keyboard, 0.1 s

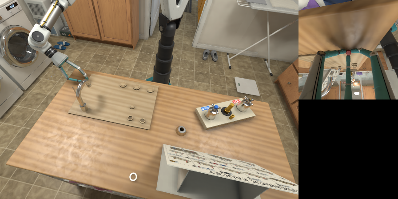R -359 681 632, 66 72 -19, 61 -38 69, 16, tips 0 -15 200, 14 9 200, -10 6 200. Base. Camera 698, 4 81 59, 100 -5 0

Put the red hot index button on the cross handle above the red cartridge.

> x3
